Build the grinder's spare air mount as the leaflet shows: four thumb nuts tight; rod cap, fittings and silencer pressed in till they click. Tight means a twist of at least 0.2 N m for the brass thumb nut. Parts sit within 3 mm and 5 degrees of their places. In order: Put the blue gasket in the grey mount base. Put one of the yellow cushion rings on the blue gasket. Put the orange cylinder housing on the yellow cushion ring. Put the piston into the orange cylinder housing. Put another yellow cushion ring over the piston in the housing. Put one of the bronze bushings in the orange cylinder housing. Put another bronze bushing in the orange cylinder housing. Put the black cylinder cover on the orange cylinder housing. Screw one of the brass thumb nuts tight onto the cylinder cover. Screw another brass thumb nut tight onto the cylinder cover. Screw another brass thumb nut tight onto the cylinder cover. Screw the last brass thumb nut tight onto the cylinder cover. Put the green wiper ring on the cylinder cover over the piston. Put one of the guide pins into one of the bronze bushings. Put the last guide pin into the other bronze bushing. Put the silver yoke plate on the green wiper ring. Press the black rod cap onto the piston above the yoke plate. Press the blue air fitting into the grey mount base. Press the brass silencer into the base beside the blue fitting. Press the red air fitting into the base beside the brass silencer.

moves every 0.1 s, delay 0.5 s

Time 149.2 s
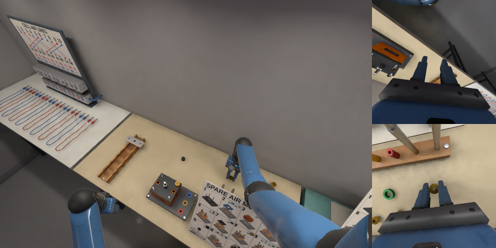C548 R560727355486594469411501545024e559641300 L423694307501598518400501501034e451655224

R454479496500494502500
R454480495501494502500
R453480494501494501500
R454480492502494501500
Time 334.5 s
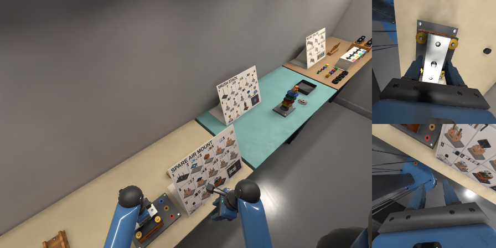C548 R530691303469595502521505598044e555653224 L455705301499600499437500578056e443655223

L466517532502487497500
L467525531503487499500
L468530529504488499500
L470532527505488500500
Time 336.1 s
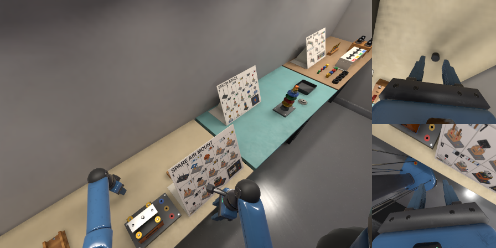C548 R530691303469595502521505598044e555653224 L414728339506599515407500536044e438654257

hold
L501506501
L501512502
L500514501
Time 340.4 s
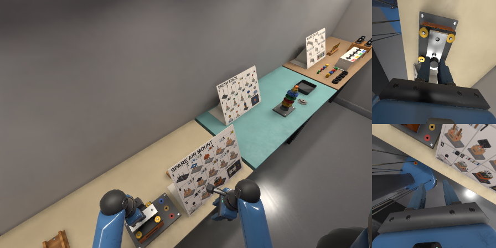C548 R530691303469595502521505598044e555653224 L455695301514598511437500577023e445654217

L500502500499501501500
L500504500
L500505500
L500505499
L500505499
L500505500
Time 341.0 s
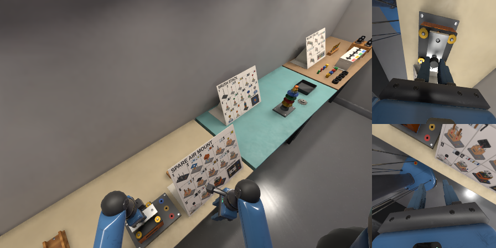C548 R530691303469595502521505598044e555653224 L455696301514598511436500577023e445654216

L500505500
L500505500
L500505500
L500505500
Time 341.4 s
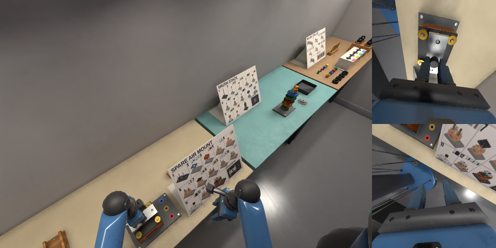C548 R530691303469595502521505598044e555653224 L455698301513599510437500578023e445654216

L500506500
L500500501500500500500
L500500500
hold
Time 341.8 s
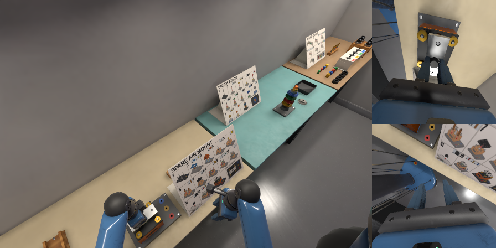C548 R530691303469595502521505598044e555653224 L455700301513599510437500578023e445654216

hold
hold
hold
hold
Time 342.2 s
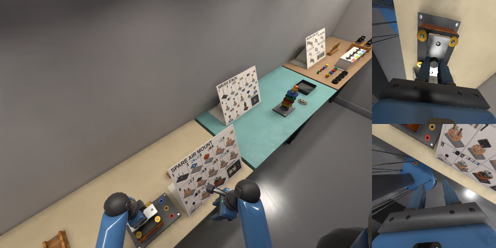C548 R530691303469595502521505598044e555653224 L455701301513599511437500578023e445654216

hold
L499499500
hold
hold
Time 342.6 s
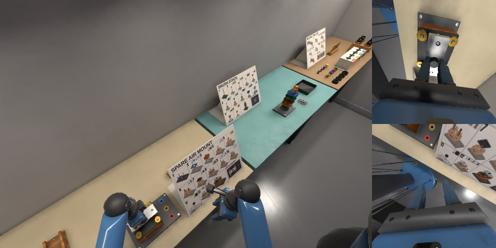C548 R530691303469595502521505598044e555653224 L455701301513599511437500578023e445654215

hold
L500499500500500500515
L500499500500500500511
hold
hold
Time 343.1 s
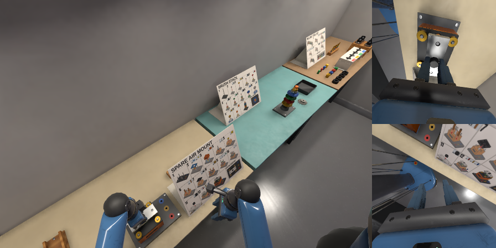C548 R530691303469595502521505598044e555653224 L455701301513599511437500578023e445654215

hold
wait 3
L500491500
L500483501
L498482510499503500500
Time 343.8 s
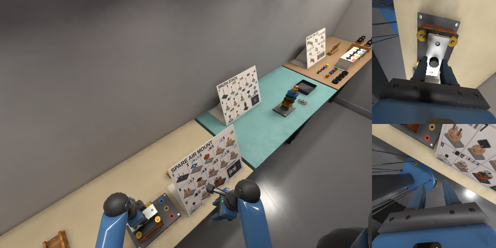C548 R530691303469595502521505598044e555653224 L455700301513599511437500578034e445654215

L496486521498507499500
L494494534497511498500
L491502544496514498500
L490507548497515498500
L490510548498515498500
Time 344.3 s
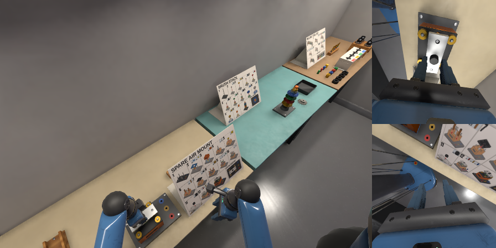C548 R530691303469595502521505598044e555653224 L455697301513599511437500578034e445654216

L490511547499516498500
L490512546500516498500
L490514546501515498500
L490514547501514498500
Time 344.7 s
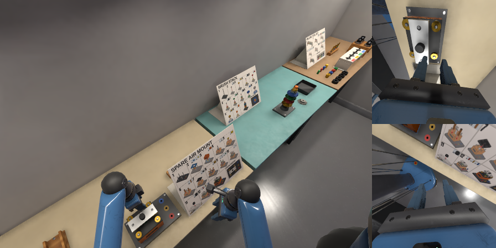C548 R530691303469595502521505598044e555653224 L452694315517599504450505587034e445657236

L490513546500513498500
L491511542500513498500
L493508533501510499500
L496505522501506499500
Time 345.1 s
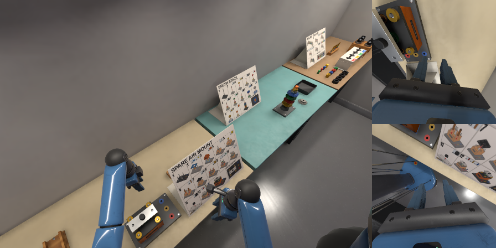C548 R530691303469595502521505598044e555653224 L448699336520598497473509596034e443654259

L498502510501503499500
L499500502501501500500
hold
hold
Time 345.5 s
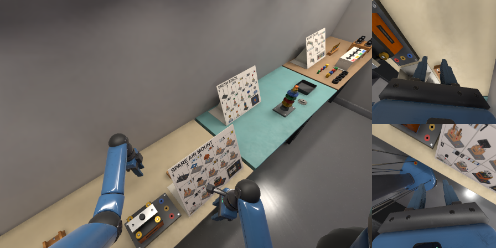C548 R530691303469595502521505598044e555653224 L443705356523597492494510599034e440645281

B500499499
B504494494
B511485483
B519475472
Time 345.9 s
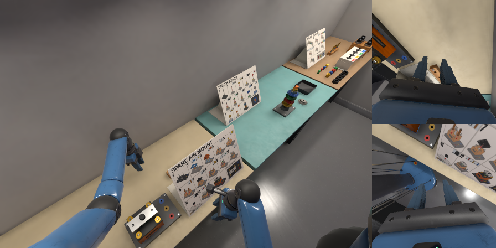C548 R530691303469595502521505598044e555653224 L442706362524597491501509600034e439641288

B525467463
B528461456
B529458453
B529459454
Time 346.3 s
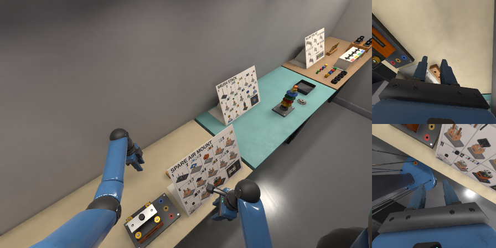C547 R530691303469595502521505598044e556653225 L443706362524597491501509600034e440641289

B527463458
B522469465
B516478474
B509488486
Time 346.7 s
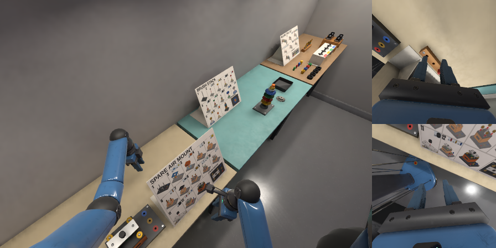C548 R530691303469595502521505598044e556653224 L443706362524597491501509600034e440641288

L497499498
hold
hold
hold
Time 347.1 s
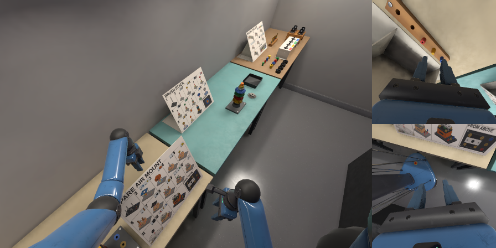C548 R529691302469595502521505598044e554653223 L442706361523597491501509600034e438641287

hold
hold
hold
hold
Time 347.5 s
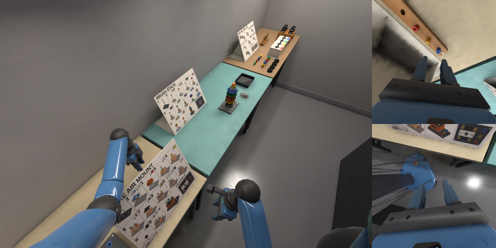C548 R530691303469595502521505598044e554653224 L442706362523597491501509600034e438641288

hold
hold
L503506501501501499500
L507514503503503498500
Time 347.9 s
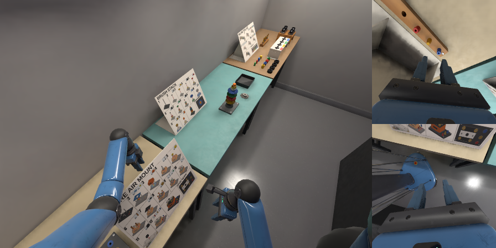C548 R530691303469595502521505598044e555653224 L442706362523597491501509600034e439641288

L510522504505504496500
L510526504505505495500
L508522503504504497500
L504515502503502498500
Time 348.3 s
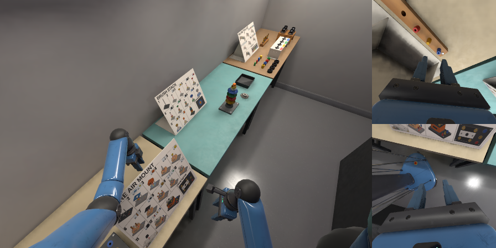C548 R530691303469595502521505598044e555653224 L442706362523597491501509600034e439641288

L502508501
L500502500501500500500
hold
hold
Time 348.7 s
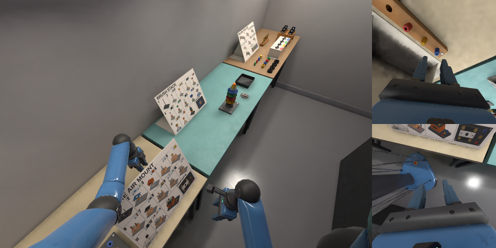C548 R530691303469595502521505598044e555653224 L446715363528596495507503600034e439641289

L502509500
L503517500500501500500
L502518501
L500515501
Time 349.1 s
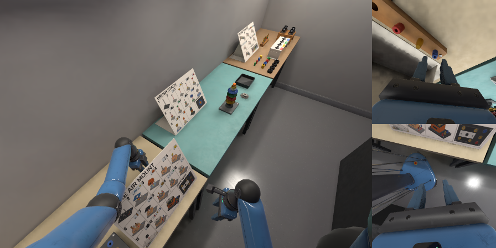C548 R530691303469595502521505598044e555653224 L447720364530595497509500600034e439640290

L500509500
hold
L500500499
L500500499500500500466
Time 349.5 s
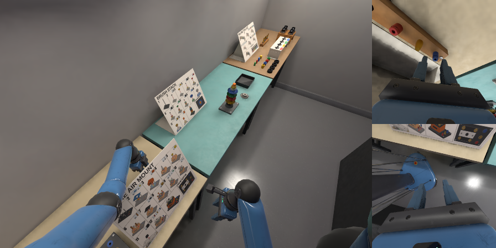C548 R530691303469595502521505598044e555653224 L448724364530595497509500600034e439639292

hold
hold
hold
hold
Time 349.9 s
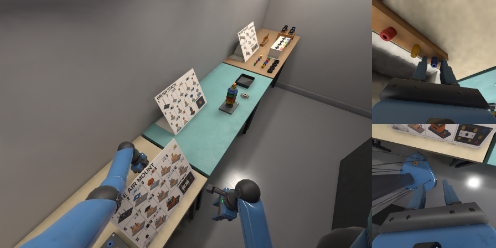C548 R530691303469595502521505598044e555653224 L448728364530595497510500600034e439636294

hold
hold
hold
L500491500
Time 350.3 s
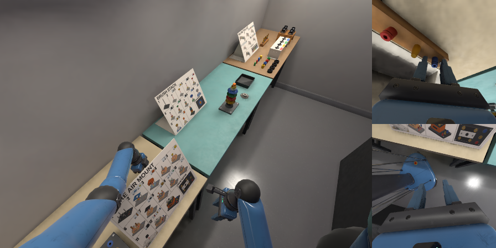C548 R530691303469595502521505598044e555653224 L448728364530595497510500600027e439636295

L498482500
L491480497500501497500
L482481494500502492500
L471483488501503488500
L462485484501504486500
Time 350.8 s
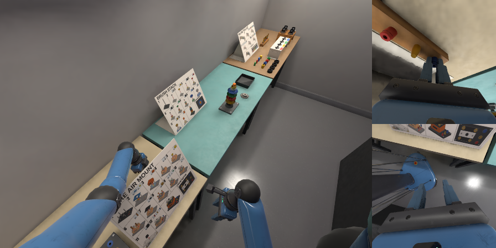C548 R530691303469595502521505598044e555653224 L448727364530595497510500600014e439636295

L459489479502504485500
L458491476504504486500
L461493471506503489500
L465495467507503493500
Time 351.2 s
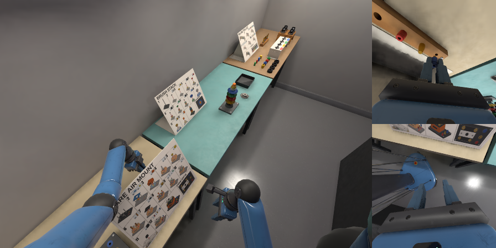C548 R530691303469595502521505598044e554653224 L442719362537593497512499599014e436640290

L471499461509502500500
L478502457509501507500
L487505456509500514500
L493505459509500519500
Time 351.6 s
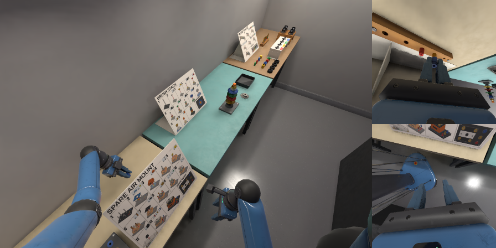C548 R530691303469595502521505598044e555653224 L424714353556583499516490598014e425640285

L495503467507500516500
L495501478504501511500
L496501489
L498501497
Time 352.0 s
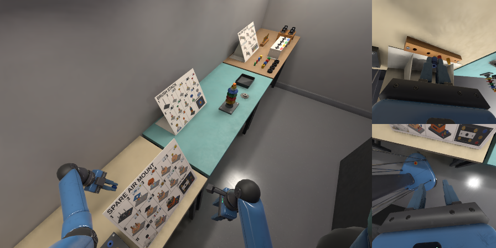C548 R530691303469595502521505598044e555653224 L412714335553585509519478596014e425649268

hold
hold
hold
B496503494
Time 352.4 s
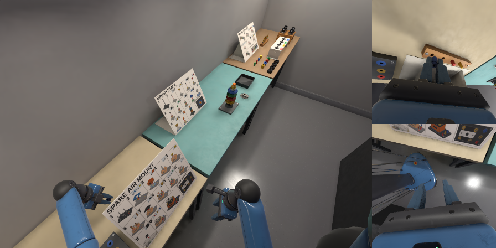C547 R530691303469595502521505598044e554653225 L409715323534592517525474593014e436656250

B488509485
B479516474
L498499497501500500500 B472521465
B467525459
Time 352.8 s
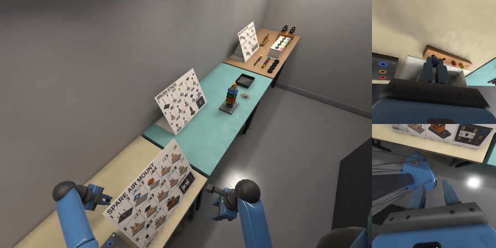C548 R530691303469595502521505598044e555653224 L409715322534592517525474593014e437656248

B465528456
B466528456
B469525460
B475520466
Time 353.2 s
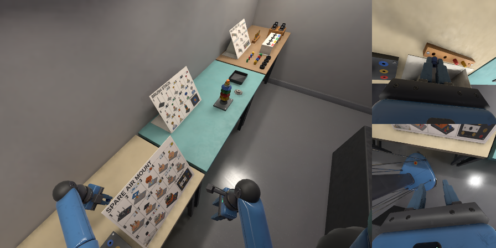C548 R529692302469595501521505598044e555653225 L409715321534593516525474593014e437655248

B482514475
B490507487
hold
hold
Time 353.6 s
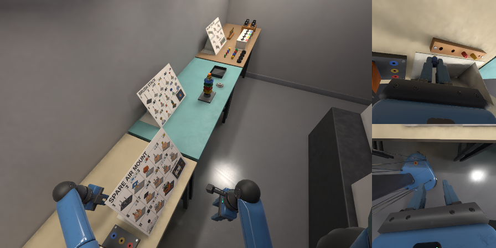C547 R530691304469595502521504598044e556653228 L409715323534592517525473593014e438656251

hold
hold
hold
hold
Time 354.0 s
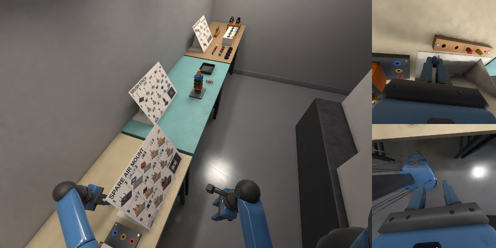C547 R530691303469595502521504598044e556653225 L410715323534592517525473593014e438656250

hold
hold
hold
L497501490498501501500
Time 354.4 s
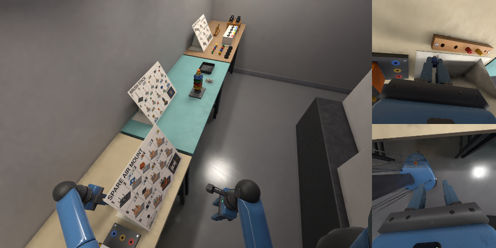C548 R530691303469595502521505598044e554653223 L409715322534593517525474593014e437656248

L494502477496502502500
L494504463494503502500
L499506453492504502500
L512506451490504502500
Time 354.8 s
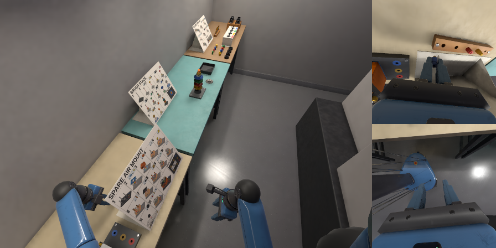C548 R530691303469595502521505598044e555653224 L409715322534592517525473593014e437656249

L525506455489504502500
L529507466489504502500
L527508479491503503500
L516513490494502502500
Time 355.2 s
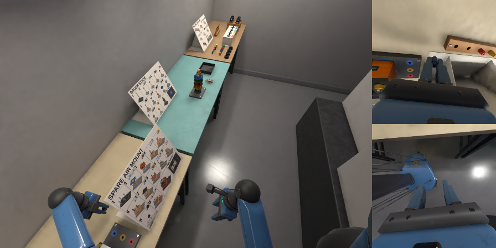C548 R530691303469595502521505598044e555653224 L407717310532594509529481594014e440656245

L506517496
L500511500
hold
hold
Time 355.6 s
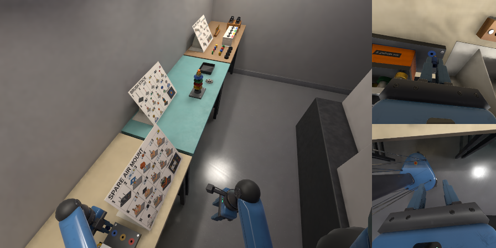C548 R530691303469595502521505598044e555653224 L417720293529596493535496594014e448657235

hold
L501500499
L501501499
L501503499
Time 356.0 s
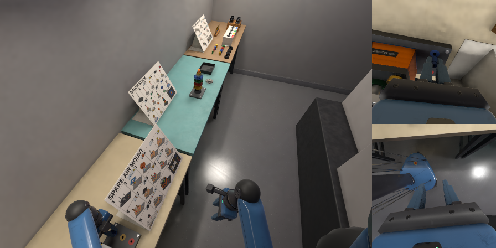C548 R530691303469595502521505598044e555653224 L420725291528595489536500593014e449656233

L500504499
L500505499
L500505500
L500505500
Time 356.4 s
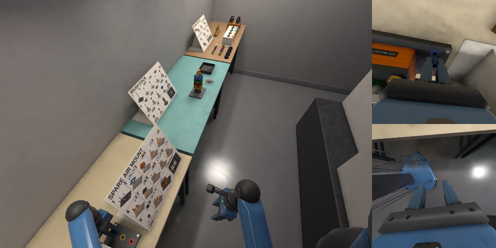C548 R530691303469595502521505598044e555653224 L420725291528596489536500593014e449656233

L500505500
L500507500
L500500500
hold
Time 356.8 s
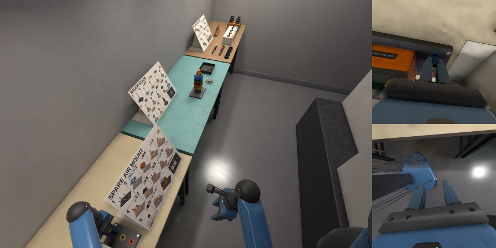C548 R530691303469595502521505598044e555653224 L420727291528595489536500593014e449656233

hold
hold
hold
hold
